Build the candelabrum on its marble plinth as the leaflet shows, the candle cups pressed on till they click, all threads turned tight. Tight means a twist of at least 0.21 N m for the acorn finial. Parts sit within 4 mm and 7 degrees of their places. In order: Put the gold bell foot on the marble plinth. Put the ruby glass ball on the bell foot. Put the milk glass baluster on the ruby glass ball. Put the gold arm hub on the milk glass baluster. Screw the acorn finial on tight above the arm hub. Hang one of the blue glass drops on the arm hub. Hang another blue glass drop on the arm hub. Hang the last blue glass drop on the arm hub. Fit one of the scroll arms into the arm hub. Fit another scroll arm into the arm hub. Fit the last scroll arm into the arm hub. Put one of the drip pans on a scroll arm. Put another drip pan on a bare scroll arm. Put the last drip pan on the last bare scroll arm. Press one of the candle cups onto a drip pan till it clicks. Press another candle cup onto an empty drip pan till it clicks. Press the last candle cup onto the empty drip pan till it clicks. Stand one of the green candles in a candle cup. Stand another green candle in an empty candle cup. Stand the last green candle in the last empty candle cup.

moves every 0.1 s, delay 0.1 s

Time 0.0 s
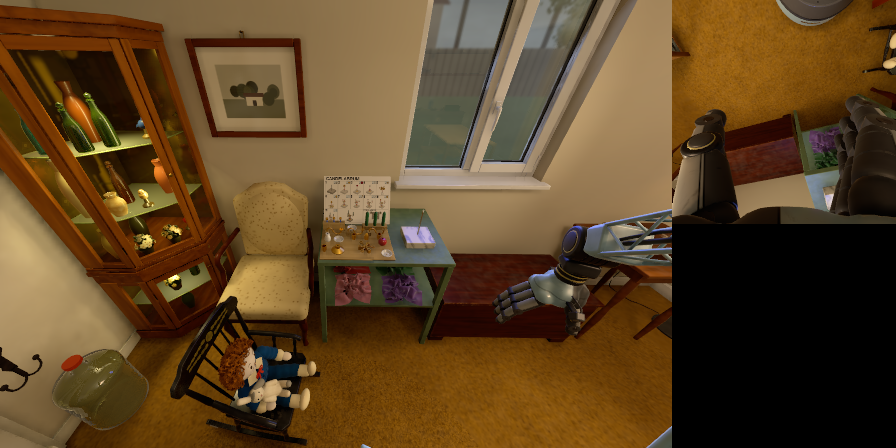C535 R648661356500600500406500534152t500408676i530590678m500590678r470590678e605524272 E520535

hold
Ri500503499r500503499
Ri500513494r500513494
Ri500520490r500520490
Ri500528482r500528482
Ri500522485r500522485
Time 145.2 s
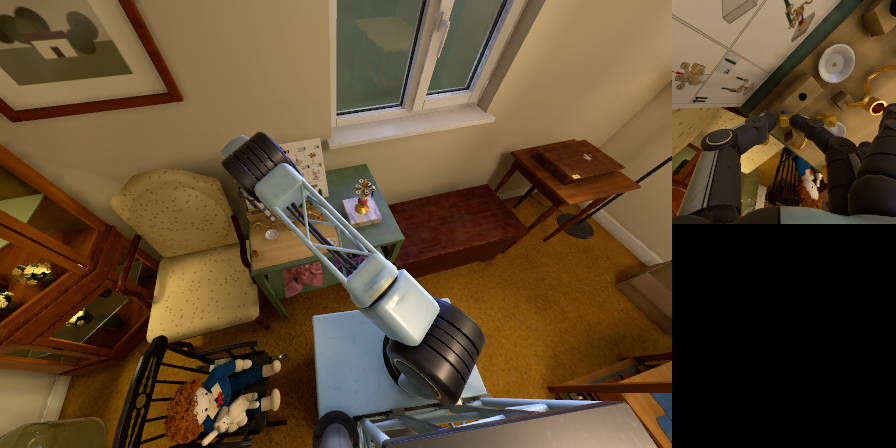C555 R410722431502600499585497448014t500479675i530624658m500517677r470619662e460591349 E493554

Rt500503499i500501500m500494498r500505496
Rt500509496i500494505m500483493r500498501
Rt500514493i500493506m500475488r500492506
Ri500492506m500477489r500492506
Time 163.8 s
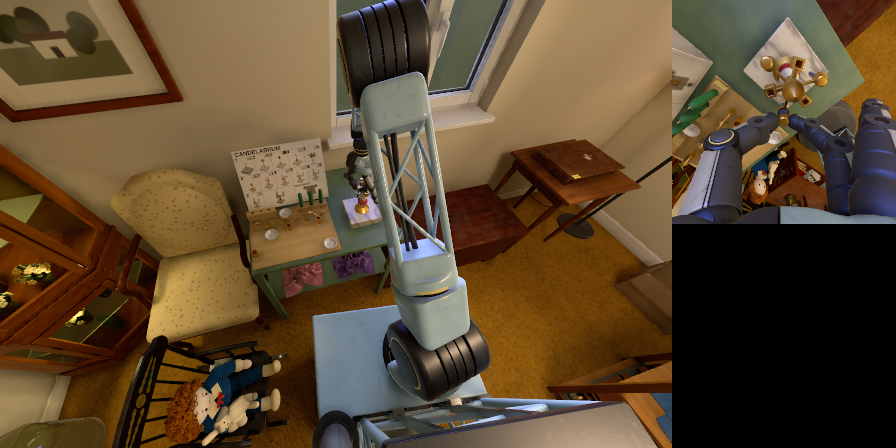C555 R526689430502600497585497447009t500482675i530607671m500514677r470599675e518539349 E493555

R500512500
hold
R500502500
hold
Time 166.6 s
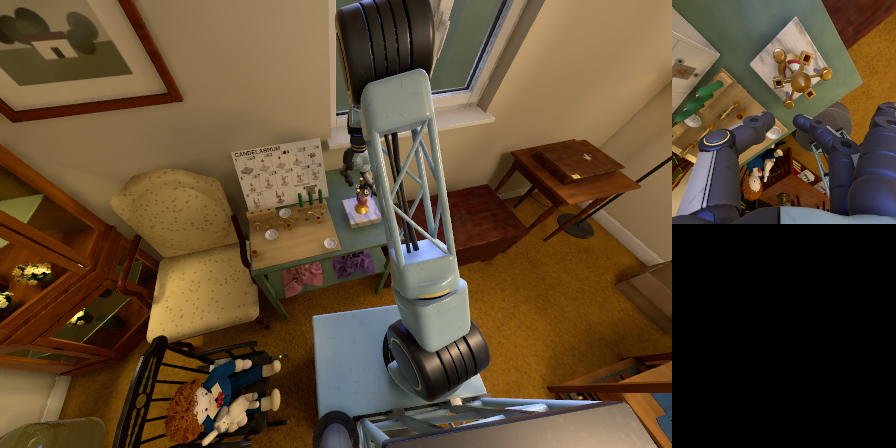C555 R521682430502600498590498456023t500476676i530620661m500523678r470619662e517536345 E493554

R462497494500462500500r500503497
R466500494500460500500r500503497
R470502494500459500500i500503497
R471503495500458500500i500503497r500505496e506500502
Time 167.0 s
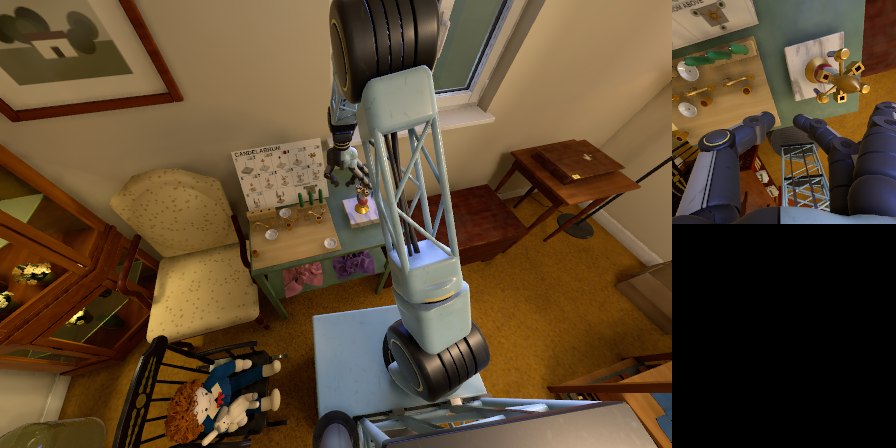C555 R507679428503600499600497504023t500476676i530619662m500523678r470616664e516534342 E493554

R471504495500458500500i500506495r500506495
R473504496500458501500i500507494
R473504495500458501500r500505496
R472505495500458501500r500505496
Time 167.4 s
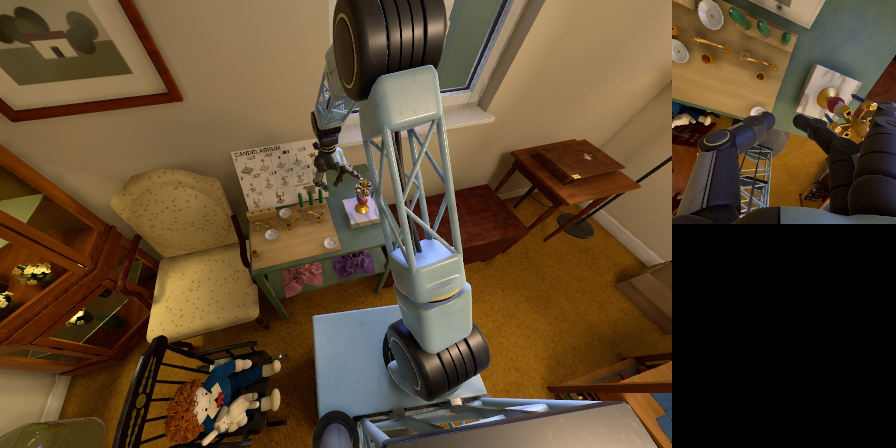C555 R495680426504600501580496559023t500476676i530621660m500523678r470618663e517534342 E493554

R472506495500458500500r500505496
R472506496500458500500r500504496
R473505496500458501500
R473505496500459501500r500503497
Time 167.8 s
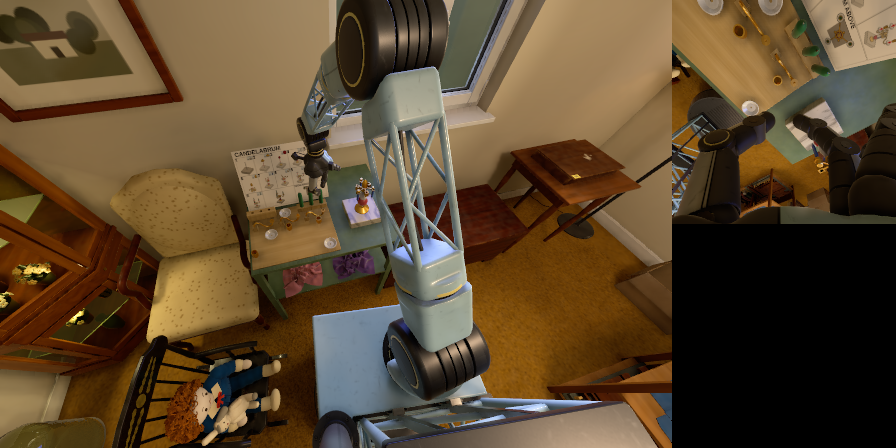C555 R484683424503600503533496594023t500476676i530625657m500523678r470622659e519535345 E493554

R473506496500459501500r500503497
R472507495500458500500
R473508495500458500500
R473507495500458501500
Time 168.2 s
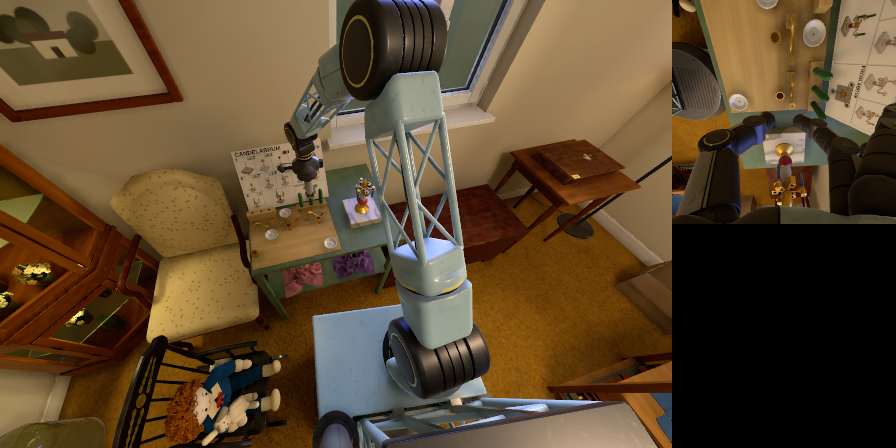C555 R473685422500600504475496597023t500476676i530625657m500523678r470621661e521538349 E493554

R474507496499458501500r500503497
R473507496499458501500e508514518
R473508496500458501500e507516518
R473508496500458501500r500503497e505517518
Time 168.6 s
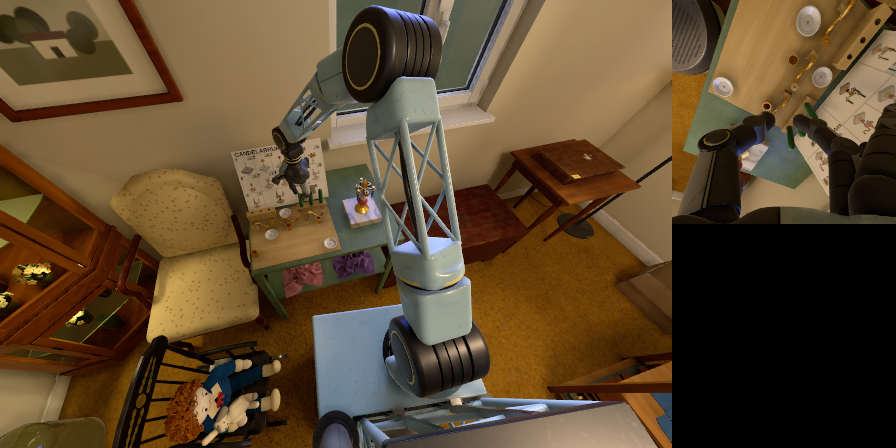C555 R462688420498600502425497566023t500476676i530625657m500523678r470619662e523543355 E493554

R473508496500458501500e503518517
R472508496500458501500r500503497e502519518
R473509496500458501500r500503497e501521518
R474509496500458500500r500503497e500523518
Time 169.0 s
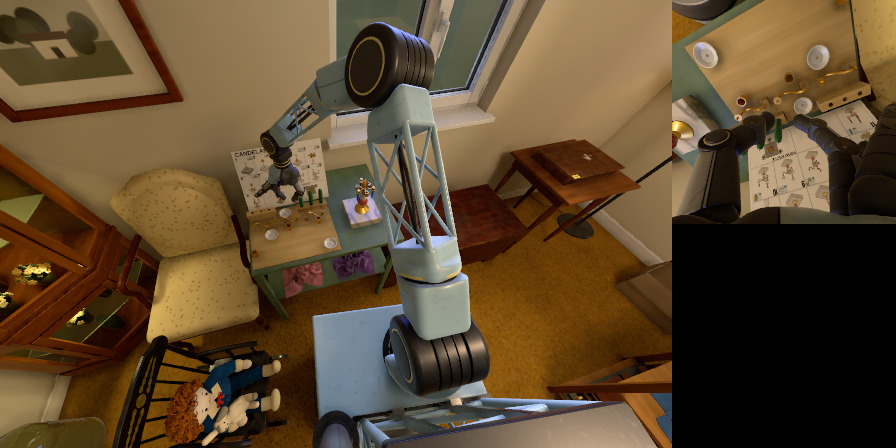C555 R450691419496600501401496513023t500476676i530625657m500523678r470618663e524550362 E493554

R473509496500459500500
R473509496500459501500r500505496
R473510496500458501500r500506495
R474511496500458500500
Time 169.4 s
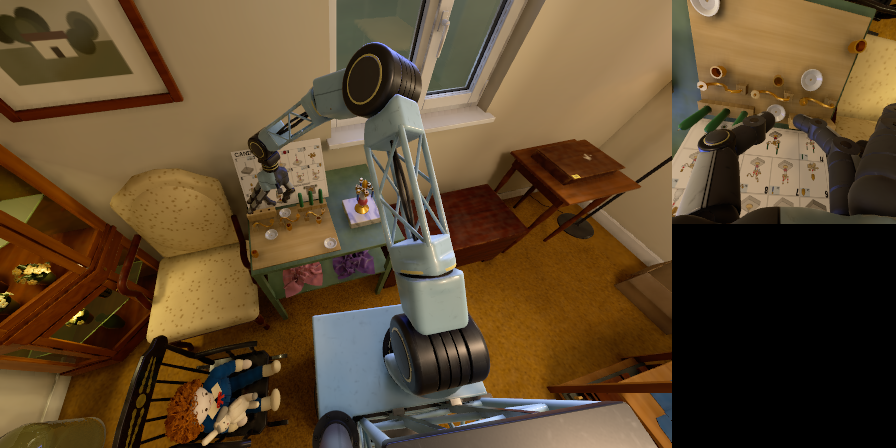C555 R440695417497600498411496455023t500476676i530625657m500523678r470616665e523560369 E493554

R473511495500458500500r500505496
R473512495500458500500r500505496
R473512496500458501500r500505496
R472515496500459501500r500503497
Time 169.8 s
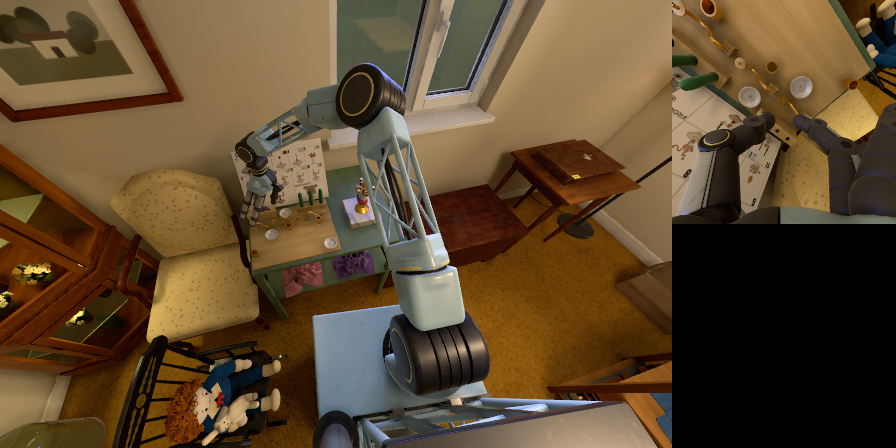C555 R429699416499600496451496413023t500476676i530625657m500523678r470621660e519571375 E493554

R469518495500461500500
R467522494500464500500
R467528494500471500500e474538507
R472533496501479500500
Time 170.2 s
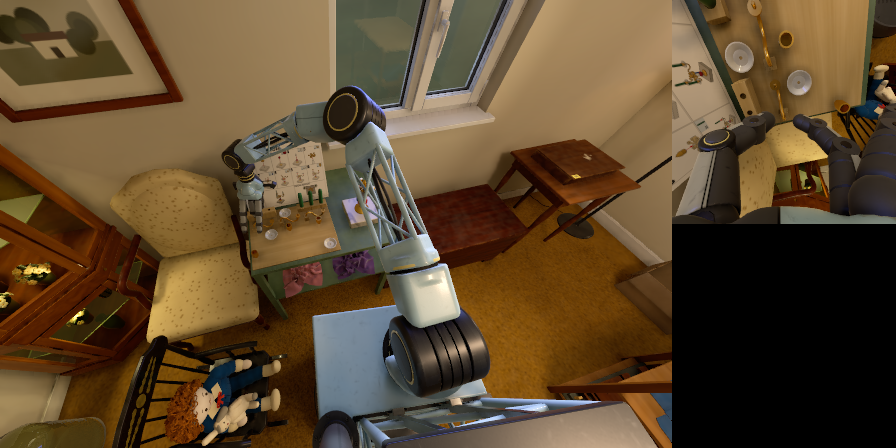C555 R417706414501600495504495400023t500476676i530625657m500523678r470624657e511584379 E493554

R482530497501488500500
R490522498501495501500
R498512500
R501506500
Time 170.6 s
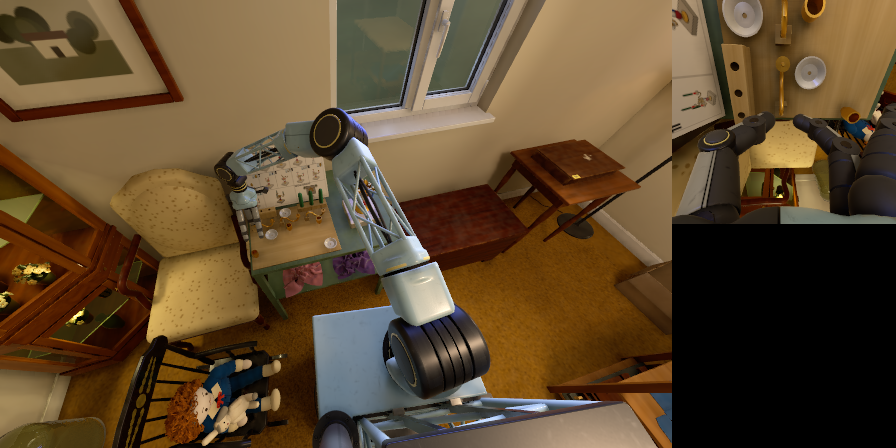C555 R409718413502600496525495403023t500476676i530625657m500523678r470624657e504595380 E493554

R501503499
hold
hold
hold
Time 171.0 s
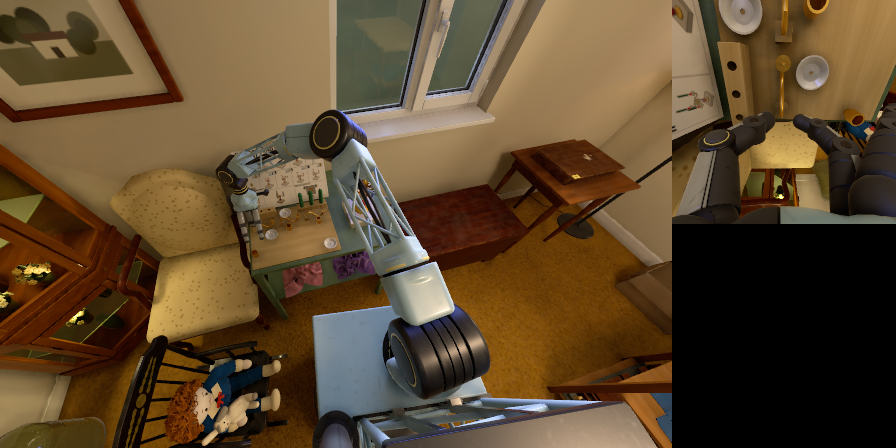C555 R408720412501600496525496403023t500476676i530625657m500523678r470624657e503596380 E493554

hold
R500508501
R500516501
R500520501499499500500
R500516500
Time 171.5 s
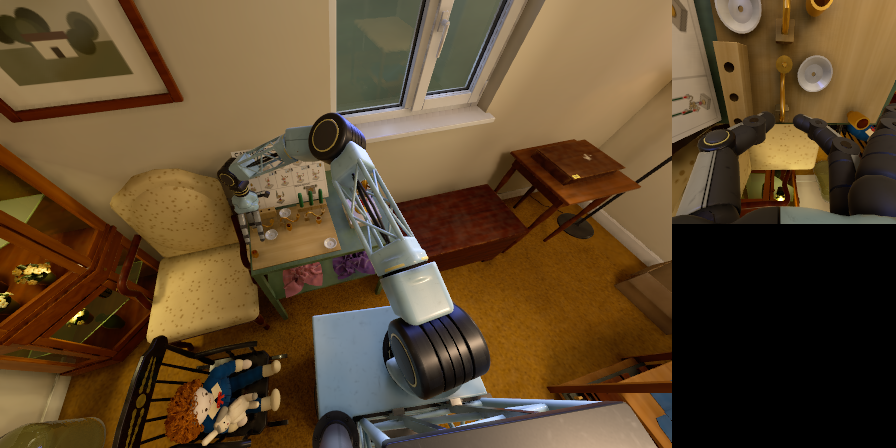C555 R408724413502600496525496403023t500476676i530625657m500523678r470624657e503598380 E493554

R501509500500500501500
hold
hold
Rt500501500m500499500
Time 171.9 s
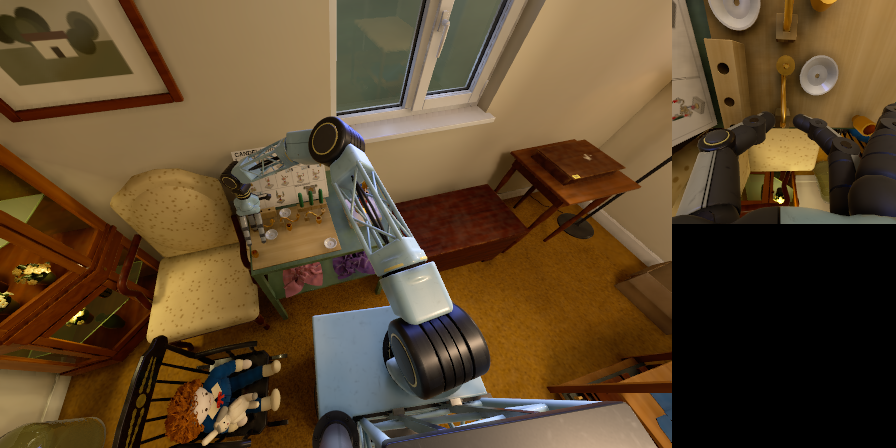C555 R409727413501600496525496403023t500476676i530625657m500523678r470624657e502601381 E493554

Rt500505500m500495500
hold
Rt500505500m500495500
Rt500505500m500495500
Rt500505500m500495500
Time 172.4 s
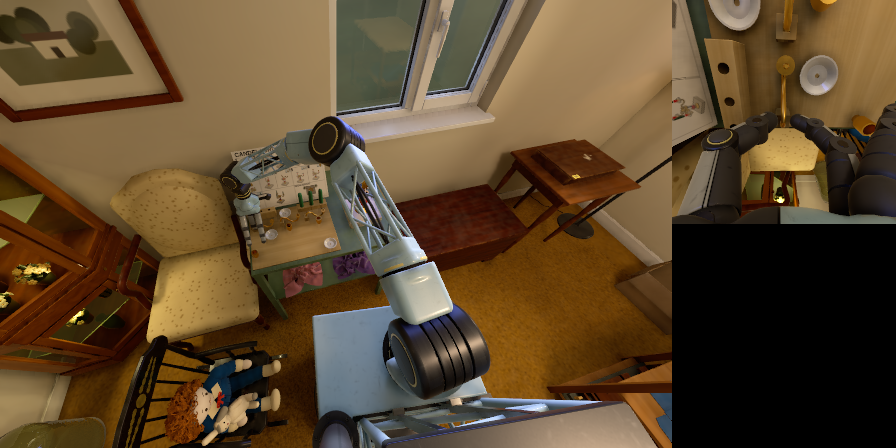C555 R409727413501600496525496403015t500480676i530625657m500518678r470624657e503601381 E493554

Rt500505500m500495500
Rt500505500m500495500
Rt500499500m500495500
Rt500504498i500499500m500494497
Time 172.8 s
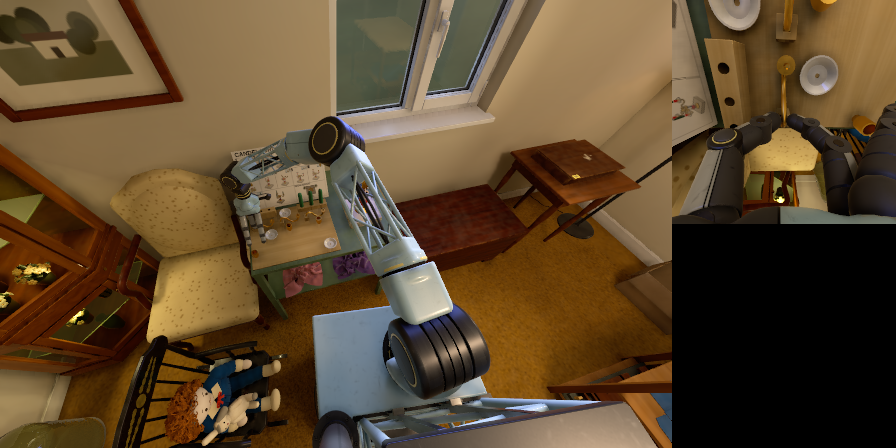C555 R409727413501600496525496403005t500484676i530625657m500513678r470624657e503601381 E493554

Rt500512495i500496503m500482491r500494505
Rt500520490i500493506m500472484r500493506
Rt500521489i500492506m500470483r500492506
Rt500521490i500492506r500492506
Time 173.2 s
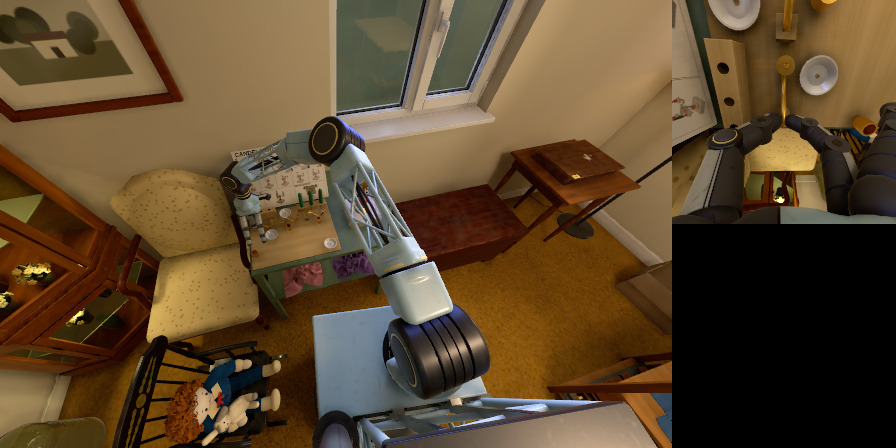C555 R409727413501600496525496403002t500486675i530621660m500511677r470620661e503601381 E493554

Ri500492506r500492506
Ri500492505r500492505
Ri500492505r500492505
Ri500492505r500492505
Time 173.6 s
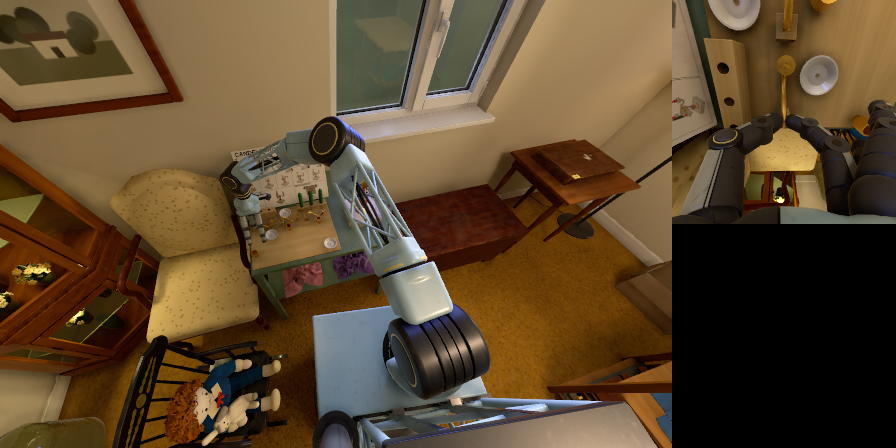C555 R409727413501600496525496403001t500486675i530611667m500511677r470611667e503601381 E493554

R500495500i500492505r500492505
R500488500i500492505r500492505
R502477500i500492504r500492504
R506468500500501500500
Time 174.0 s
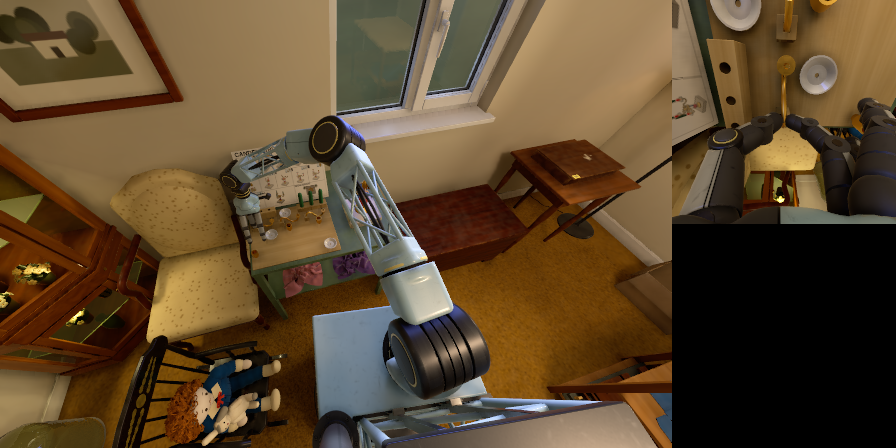C555 R409726413501600496525496403001t500486675i530602673m500511677r470601673e503600381 E493554

R518460502500504499500e520472499
R534457504500508499500i500497501r500498501
R547460506500513499500
R553465507499518499500
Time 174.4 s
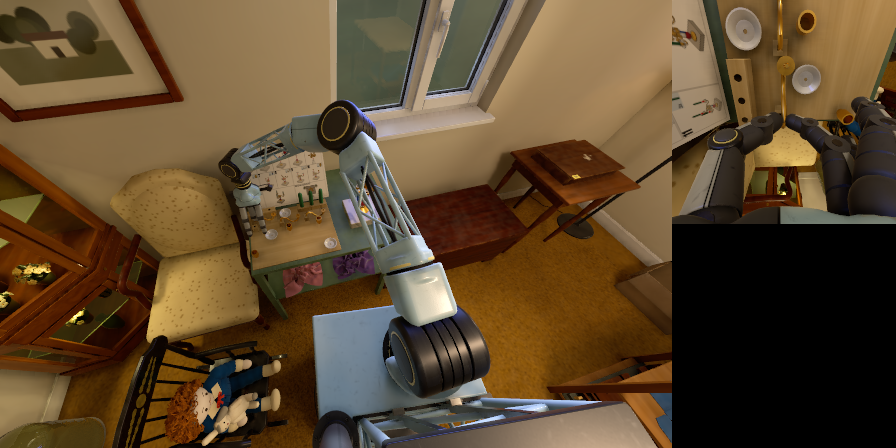C555 R415711413501600496520496402001t500486675i530596676m500511677r470596676e511588380 E493554

R554471506499522499500
R556475507499523499500
R557477507499523498500e540468490
R557479507499524498500e539471489
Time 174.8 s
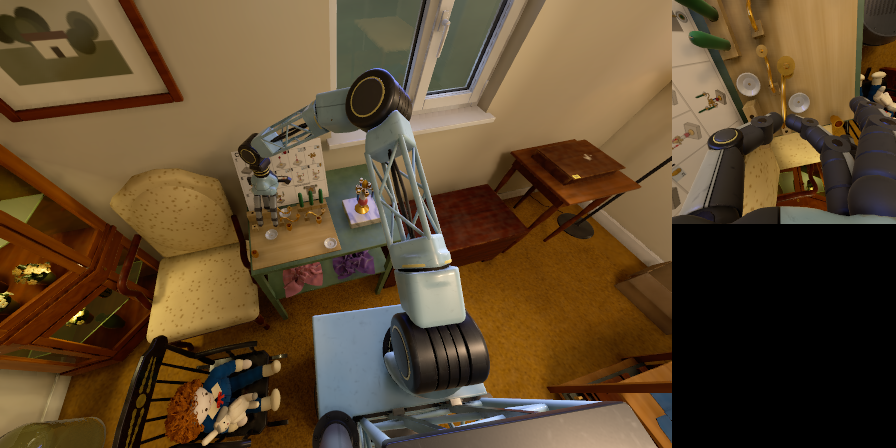C555 R436699416500600496492496400001t500486675i530594676m500511677r470595676e527572377 E493555

R556481507499524498500
R557481507499524499500
R558482506498523499500
R558483507498523499500
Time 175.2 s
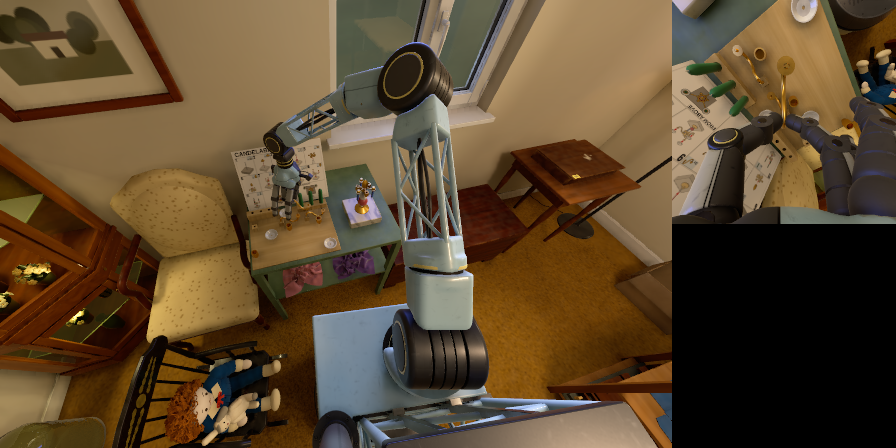C555 R459691418500600496460496408001t500486675i530594676m500511677r470595676e543559371 E493554

R558484507499523498500
R557484507499523498500
R557484507499523499500
R558485508499524499500e530483482
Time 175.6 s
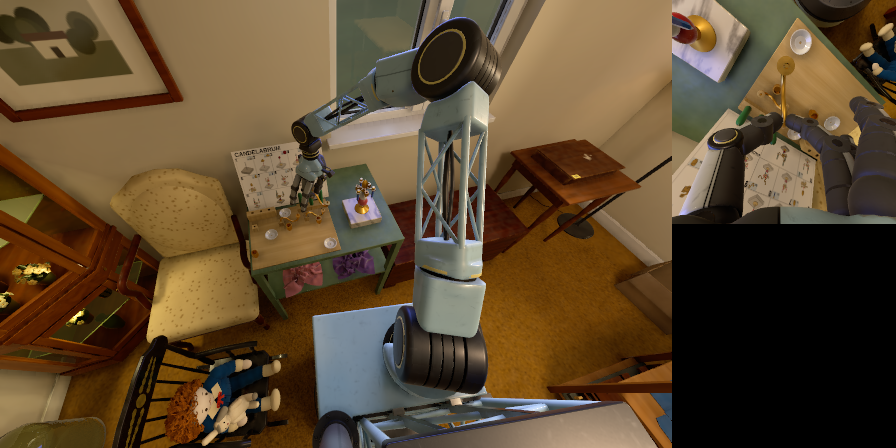C555 R482684421500600495433496426001t500486675i530594676m500511677r470595676e555549364 E493554

R559486507498524499500e529485482
R558486506498523499500e526486482
R559488507499521499500
R561489507499519499500
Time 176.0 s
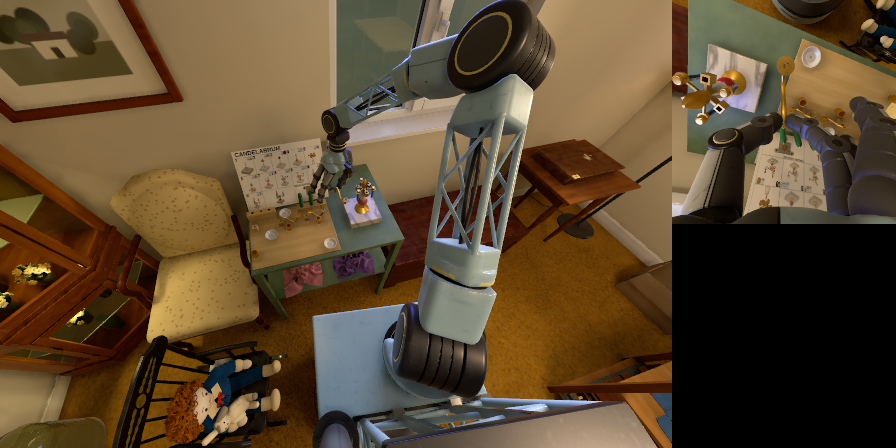C555 R505679424498600494412495452001t500486675i530594676m500511677r470595676e567542356 E493554

R561493507499516499500
R557499507499511500500
R545506505499506500500
R528511504
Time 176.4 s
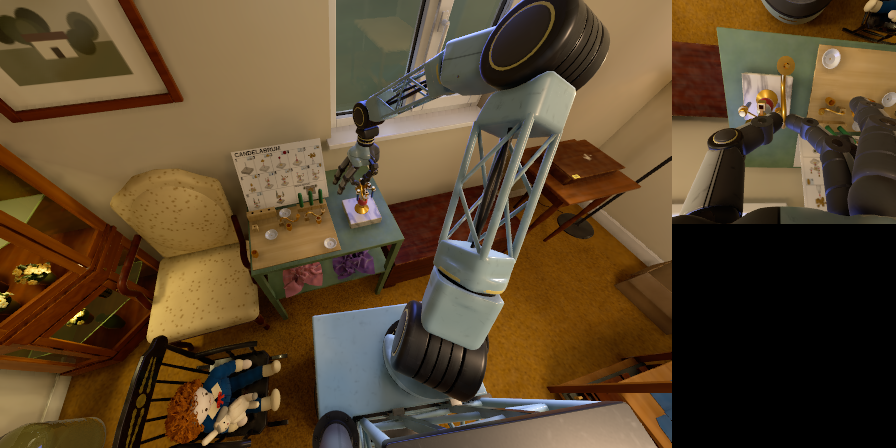C555 R529676426497600493404495473001t500486675i530594676m500511677r470595676e576539349 E493554

R511511502500500499500
R502508501
R500504500
hold
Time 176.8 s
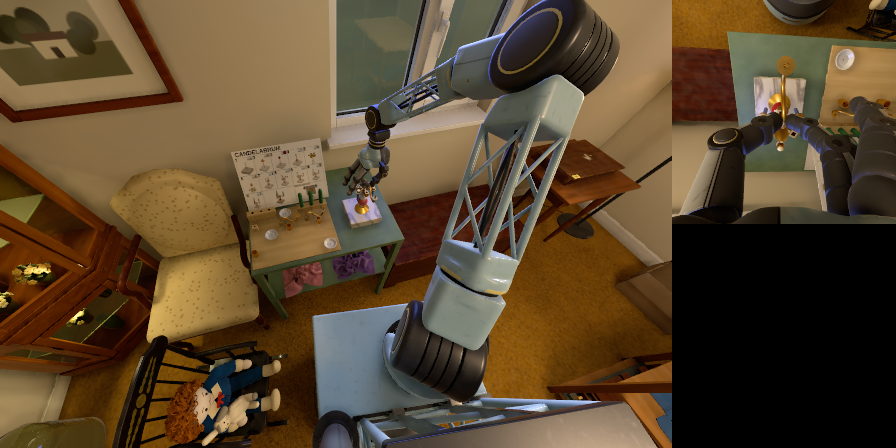C555 R537680427497600493403495475001t500486675i530594676m500511677r470595676e580541350 E493554

hold
hold
hold
hold
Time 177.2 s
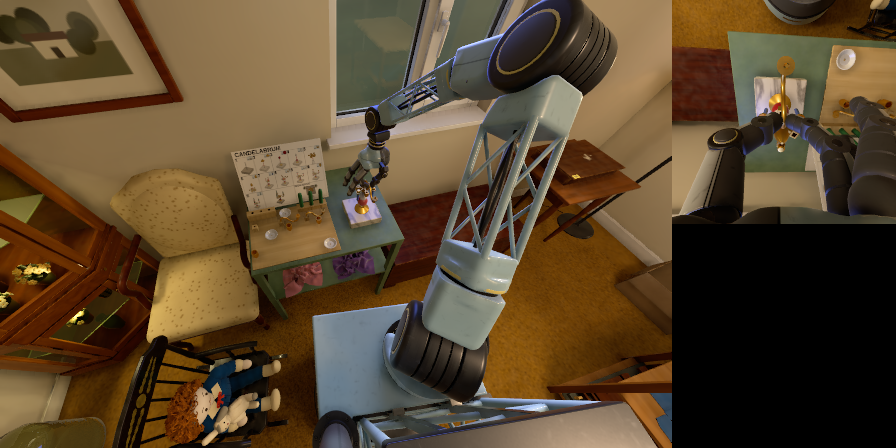C555 R537680428497600493403496475001t500486675i530594676m500511677r470595676e580541350 E493554

R500501500499500501500
R499502500498500502500
R500503501
R500503501499500501500
R500504500
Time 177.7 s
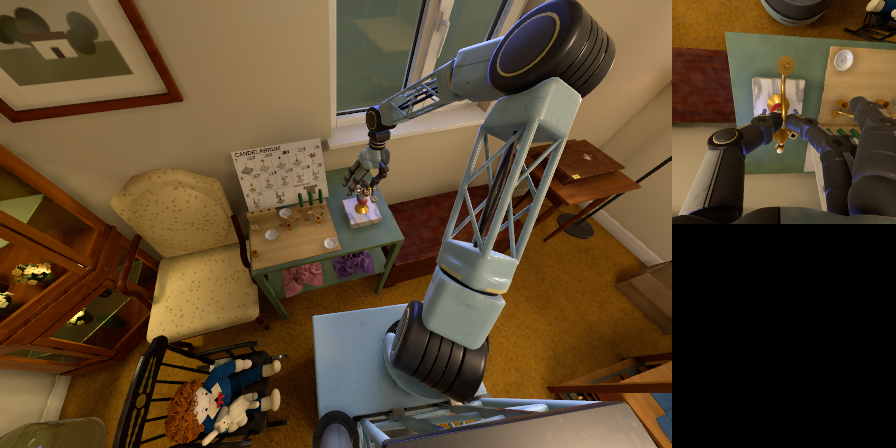C555 R536681428495600491403493475001t500486675i530594676m500511677r470595676e581542351 E493554

R500504499
R500504499
R500503499
R500505500
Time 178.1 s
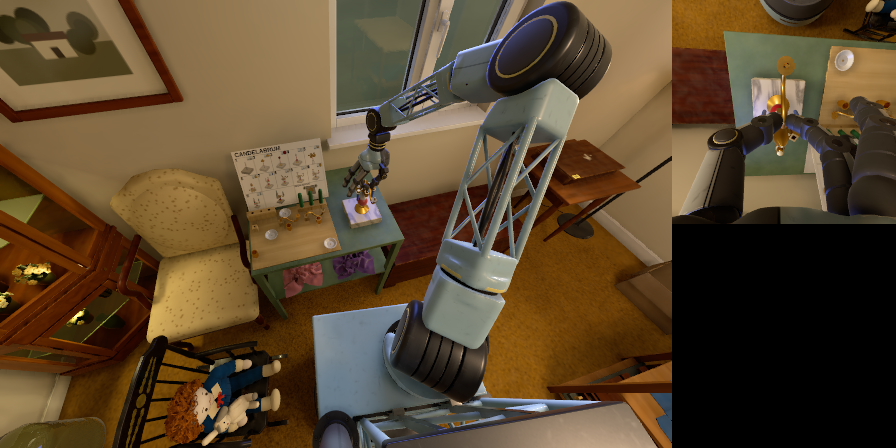C555 R536683428495599491404493475001t500486675i530594676m500511677r470595676e581543352 E493554

R500506500
hold
R500501500
hold
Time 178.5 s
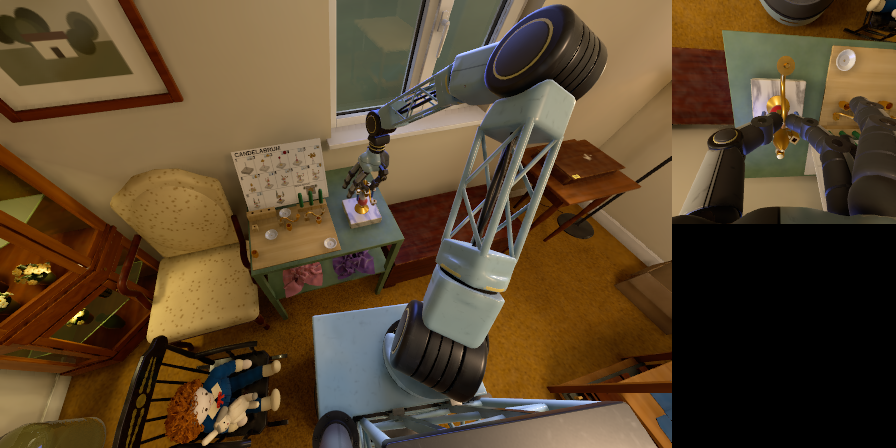C555 R536685428495599491404493475001t500486675i530594676m500511677r470595676e581544353 E493554

R500500500
hold
R500502500
R500505500
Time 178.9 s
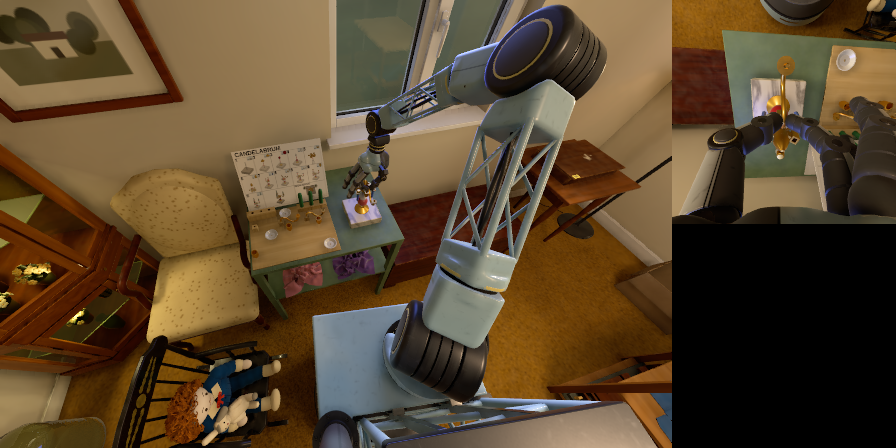C555 R537685428495599491404493475001t500486675i530594676m500511677r470595676e581544353 E493554

R500508500
R500509500
R500507500
R500504500
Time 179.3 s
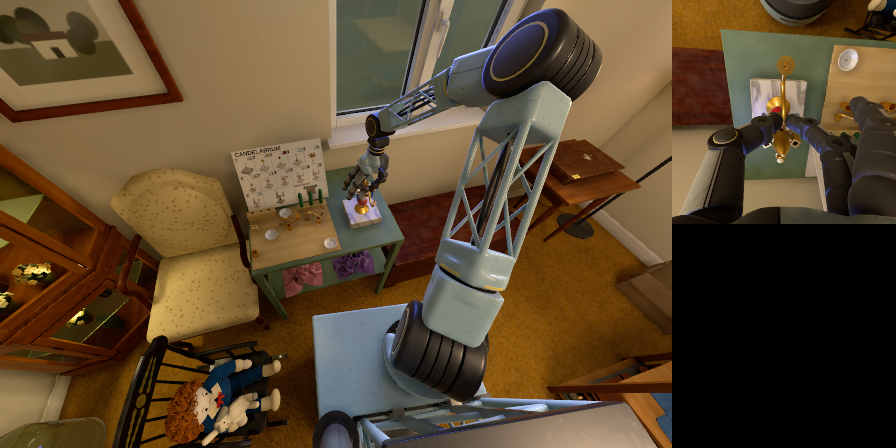C555 R537688428495599491403493475001t500486675i530594676m500511677r470595676e581546354 E493554

hold
hold
Rt500515493m500476488
Rt500505498m500491497
Rt500499500m500500501
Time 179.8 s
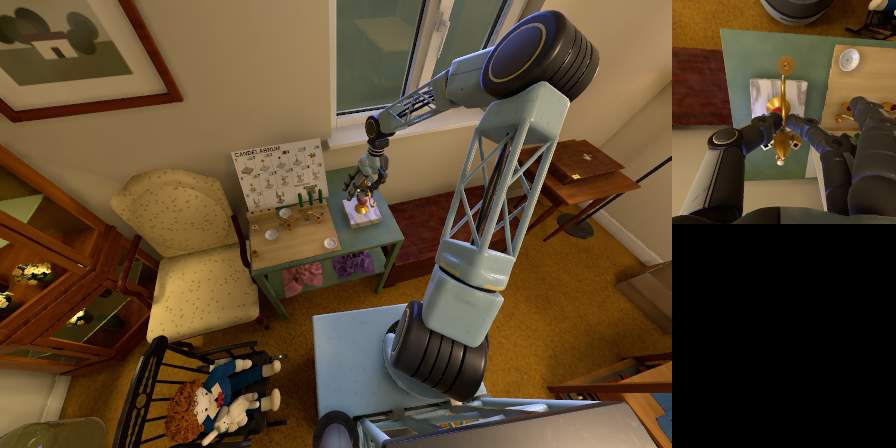C555 R537688428495599491404493475001t500486675i530594676m500511677r470595676e581546355 E493554

Rm500501500
Rt500499500
Rm500500499
Rt500497500m500502499
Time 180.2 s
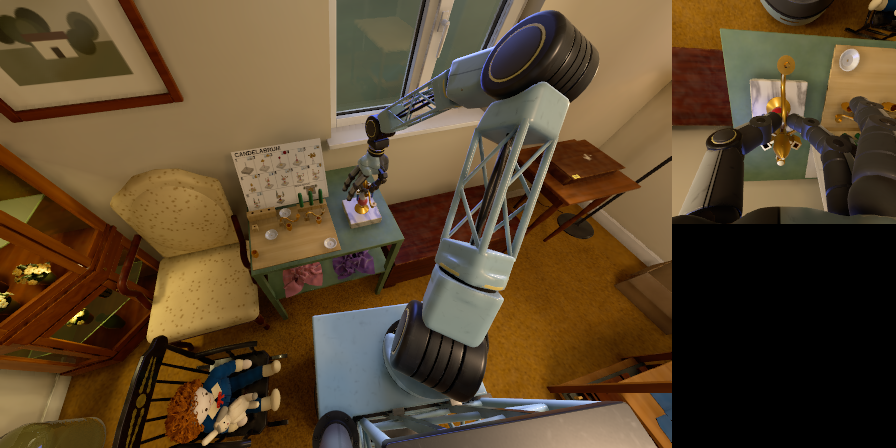C555 R537689428495599491404493475005t500485675i530594676m500513678r470595676e581546355 E493554

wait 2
Ri500509496m500502500r500508496
Ri500517491r500517491
Rt500499501i500517491m500502501r500523486
Ri500516489r500519487
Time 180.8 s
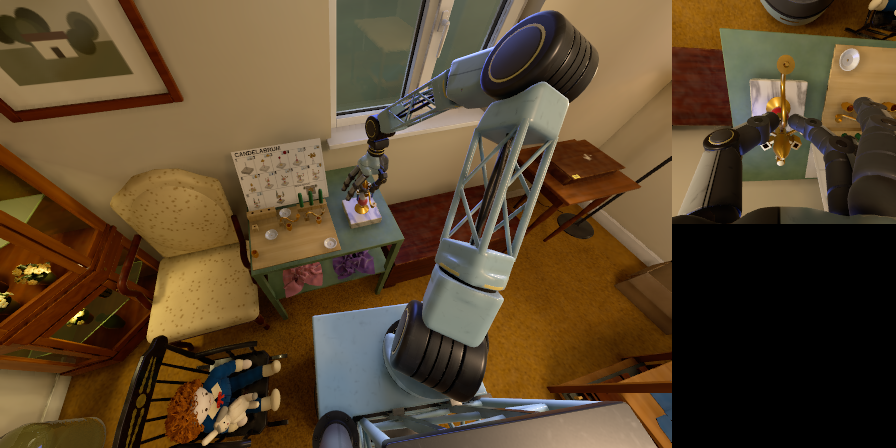C555 R537689428495599491404493475011t500482675i530602673m500516677r470602673e581546355 E493554

Ri500515489
Ri500512491r500507494
Rr500505496
R499494500t500497500i500502498m500503500
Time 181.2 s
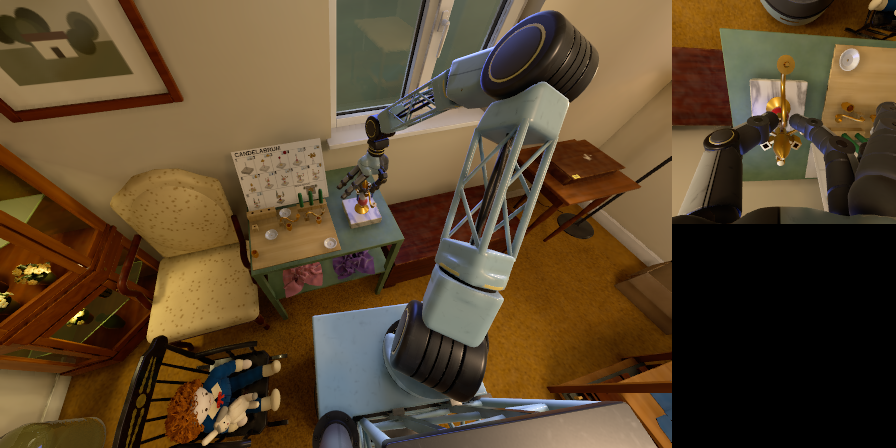C555 R537689428495599491404493475013t500481676i530622659m500517678r470621660e581546355 E493554

R497483500500499500500t500495500i500502498m500505500
R485478499500497500500m500505500r500501499
R466482497500493500500e487496500
R450493496500486500500e481502508
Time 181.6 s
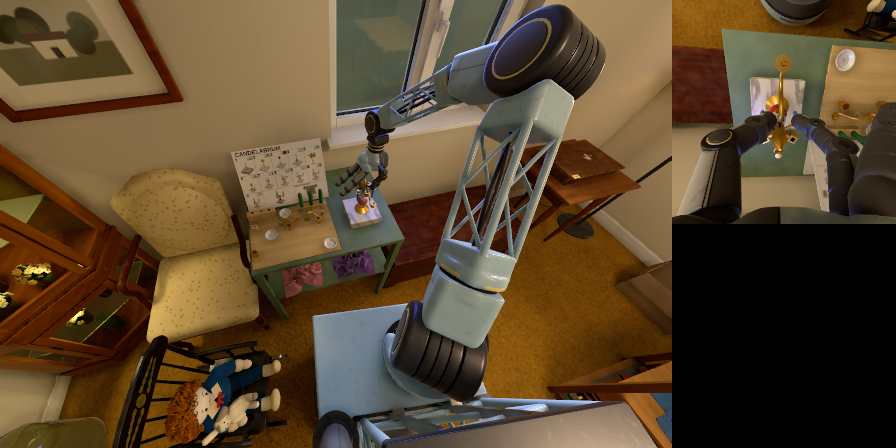C555 R535683428495599491404493473020t500477676i530622659m500521678r470623658e580544353 E493554

R445501496501480500500e479507514
R446506496501476500500i500503497
R447509496501475500500
R448511496501474501500
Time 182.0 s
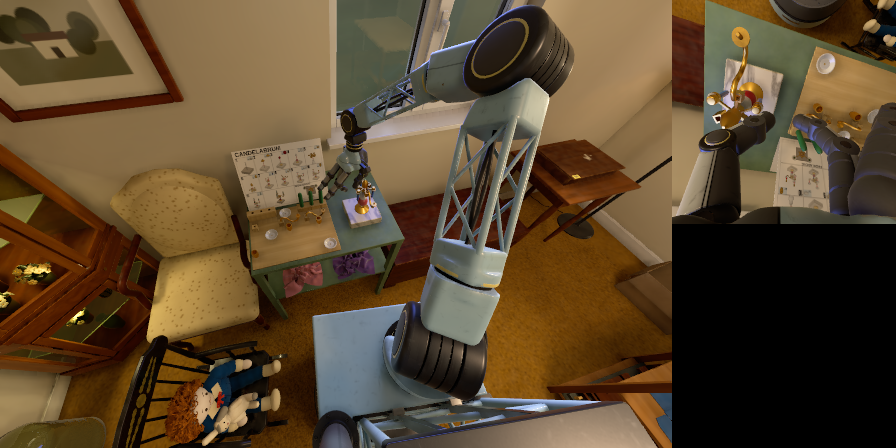C555 R514683426498600491414493450023t500476676i530622659m500522678r470623658e572546358 E493554

R449512496502474501500
R450512495502474501500
R450513496502474501500
R450514496501474501500
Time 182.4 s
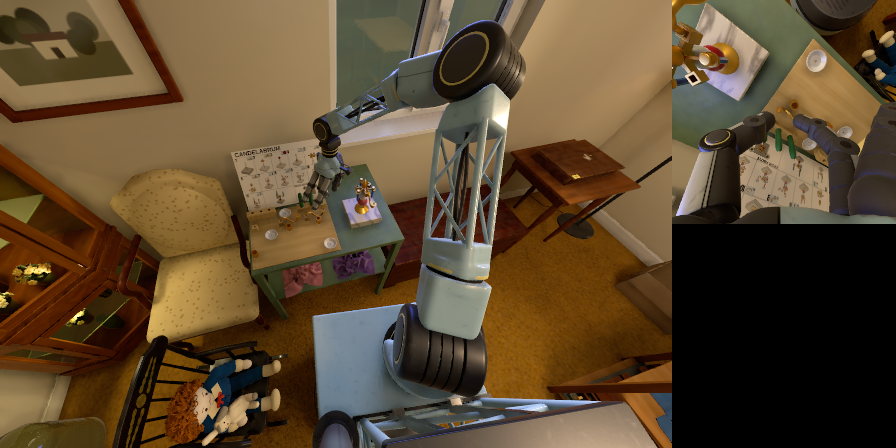C555 R493687425500600492437494422023t500476676i530622659m500522678r470623658e562552365 E493554

R450514496501474502500
R450515496501474502500e477525518
R451517496502474502500e476526518
R452519496502474502500
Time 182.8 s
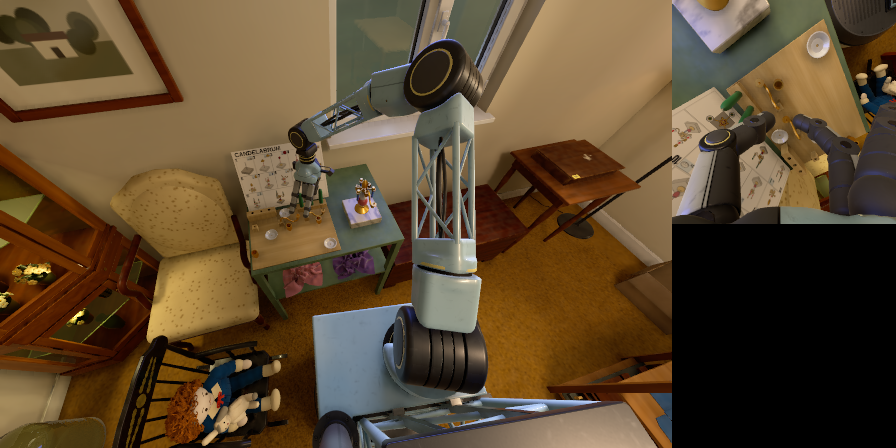C555 R473693423501600493470494405023t500476676i530622659m500522678r470623658e552561373 E493554

R452520496501474502500
R453523497501475502500
R453528497501477502500
R459533497501482501500
